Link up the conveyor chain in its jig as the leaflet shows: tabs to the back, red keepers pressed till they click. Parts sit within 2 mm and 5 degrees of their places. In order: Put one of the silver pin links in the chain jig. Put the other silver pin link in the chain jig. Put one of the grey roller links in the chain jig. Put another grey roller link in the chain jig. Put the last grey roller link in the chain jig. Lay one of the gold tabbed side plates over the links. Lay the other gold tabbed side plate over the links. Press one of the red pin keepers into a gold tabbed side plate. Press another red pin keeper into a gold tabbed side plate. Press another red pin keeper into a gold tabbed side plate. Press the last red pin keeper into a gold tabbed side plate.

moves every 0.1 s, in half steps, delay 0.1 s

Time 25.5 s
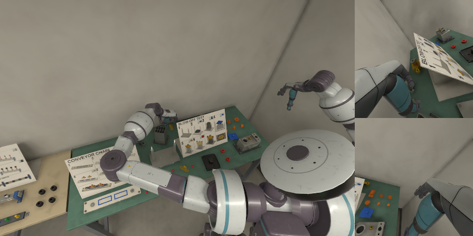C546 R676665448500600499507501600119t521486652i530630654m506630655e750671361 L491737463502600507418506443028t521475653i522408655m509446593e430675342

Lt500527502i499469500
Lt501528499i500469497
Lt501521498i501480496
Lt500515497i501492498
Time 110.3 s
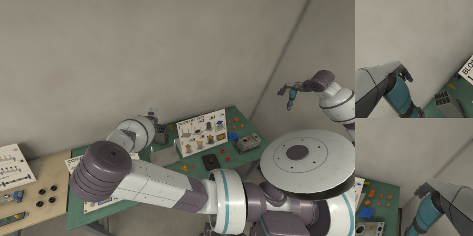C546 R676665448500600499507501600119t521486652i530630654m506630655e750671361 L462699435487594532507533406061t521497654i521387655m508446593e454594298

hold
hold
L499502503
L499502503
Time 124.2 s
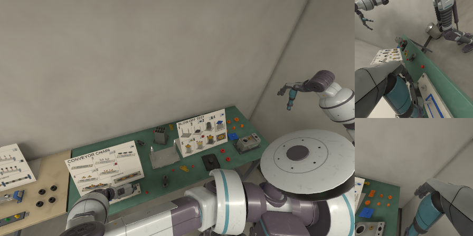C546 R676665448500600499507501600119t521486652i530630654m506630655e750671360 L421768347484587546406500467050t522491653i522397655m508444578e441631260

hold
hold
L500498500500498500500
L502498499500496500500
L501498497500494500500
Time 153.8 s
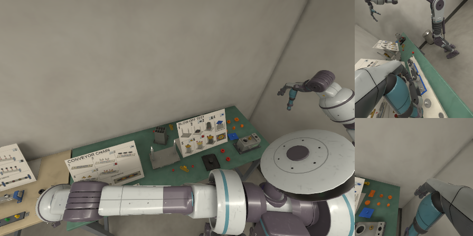C546 R676665448500600499507501600119t521486652i530630654m506630655e750671361 L372767331490596524407500464049t522488653i521395654m508444578e429639293

L500506500
L500506500
L500508500
L502510499
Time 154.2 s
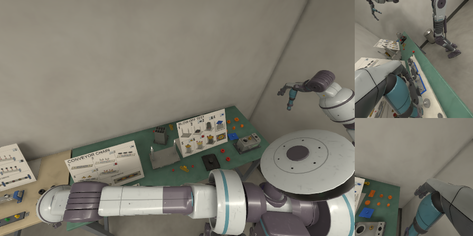C546 R676665448500600499507501600119t521486652i530630654m506630655e750671361 L372768331490596524407500463049t522488653i521395654m508444578e429640293

L502512499
L500510500
L500510500
L500510500
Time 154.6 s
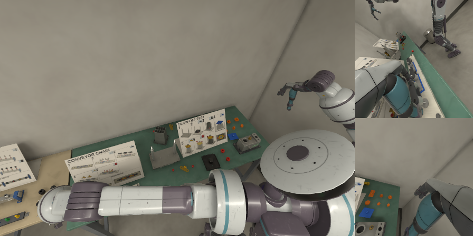C546 R676665448500600499507501600119t521486652i530630654m506630655e750671361 L372771331490596524407500463049t522488653i521395654m508444578e428641294

L500510500
L500510500
L500512500
L500512500
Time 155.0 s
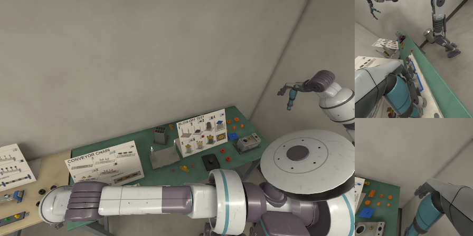C546 R676665448500600499507501600119t521486652i530630654m506630655e750671361 L372773331490596524407500463049t522488653i521395654m508444578e428643295

L500512500
L500510500
L500510500
L500506500
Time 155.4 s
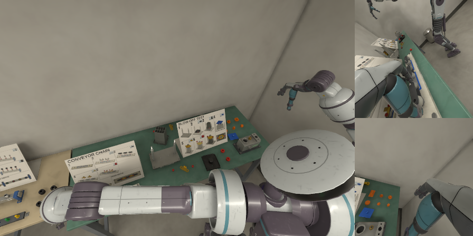C546 R676665448500600499507501600119t521486652i530630654m506630655e750671361 L372776331490596524407500463049t522488653i521395654m508444578e427645295

hold
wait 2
L501502502t500489500i501511500
Lt500498500i500502500
L500502500t500501500i500499500
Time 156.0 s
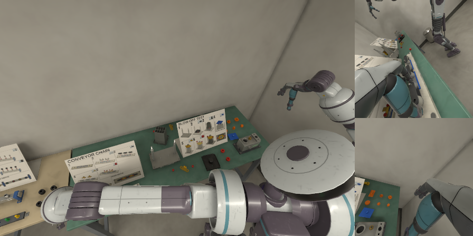C546 R676665448500600499507501600119t521486652i530630654m506630655e750671361 L372776331490596524407499463050t522489653i521394654m508444578e427645296

L500502500
Lt500501500i500499500
Li500499500
L500496500t500502500i500498500
L500488500
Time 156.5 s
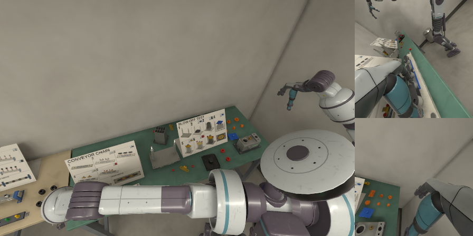C546 R676665448500600499507501600119t521486652i530630654m506630655e750671361 L372777331490596524407500463053t522491653i521392654m508444578e427645296

L500476500i500499500
L500468500i500501500m500501505
L499460498m500502509
L500458500m500501510
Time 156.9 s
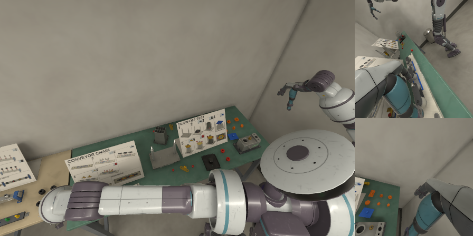C546 R676665448500600499507501600119t521486652i530630654m506630655e750671361 L372771331490596524407500463053t522492653i521392654m508445583e429641294

L500462500m500500508
L500478500m500500506
Lm500500504
hold
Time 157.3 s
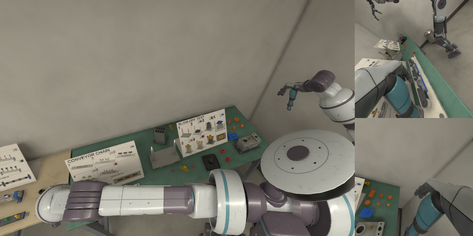C546 R676665448500600499507501600119t521486652i530630654m506630655e750671361 L373766331490596524407499463053t522492653i521392654m508446592e430637293

hold
hold
Lt500501500i500498500
Lt500507501i500491501
Lt500515500i501488500
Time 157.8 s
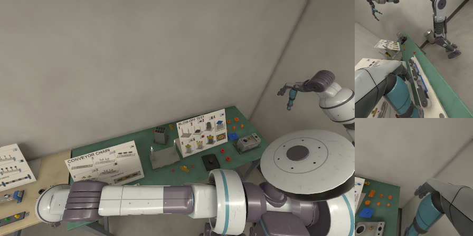C546 R676665448500600499507501600119t521486652i530630654m506630655e750671361 L372766331490596524407500463054t521493653i521391654m508446593e430637293

Lt500516499i500482498
Lt500515498
Li500491498
hold
